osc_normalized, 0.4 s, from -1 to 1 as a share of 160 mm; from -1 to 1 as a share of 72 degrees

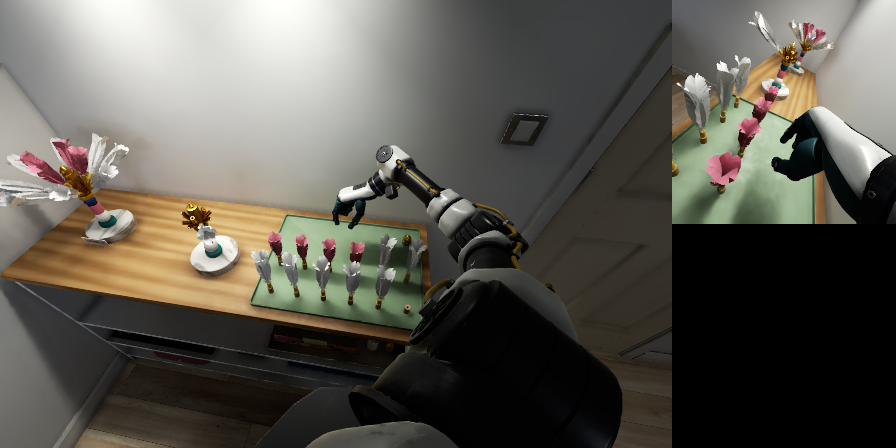R 431 -492 961, 1 31 -95, 83 53 18, 13, tips 14 27 125, 15 67 126, 6 43 74, -10 41 66, -21 39 60. Base. Head -46 46. Camera 47 -64 1551, 49 -50 -72, -72 -70 0

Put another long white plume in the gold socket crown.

[-0.459, -0.356, -0.174, 0.072, 0.086, -0.152, 0.72, 0.000, 0.000, 0.000, 0.000, 0.000, 0.000, 0.000, 0.000, 0.000, 0.000, 0.000, 0.000, 0.000, 0.000, 0.000, 0.000, 0.000, 0.000, 0.000, 0.000]
